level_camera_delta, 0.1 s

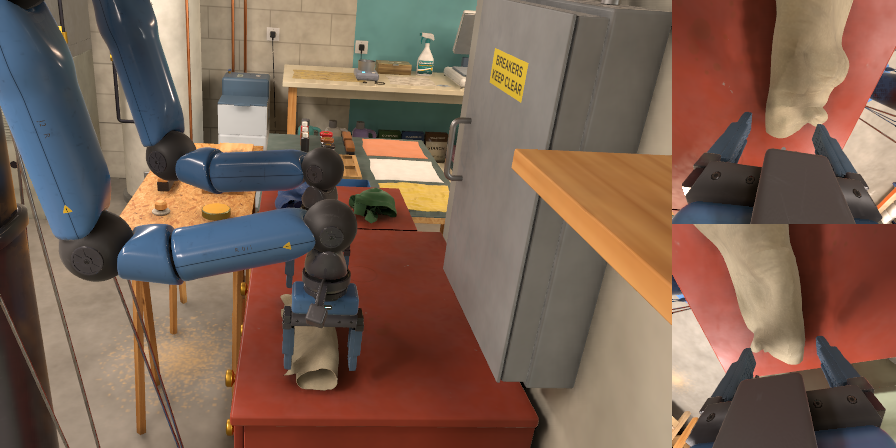R 11 562 771, -1 100 1, 100 1 6, 88. L -4 562 1017, -1 100 0, -100 -1 -4, 88. Base. Camera 1530, 2 40 92, 100 -6 0

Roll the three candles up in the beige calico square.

R499516500500500500500 L500516500500500500500 B500500500
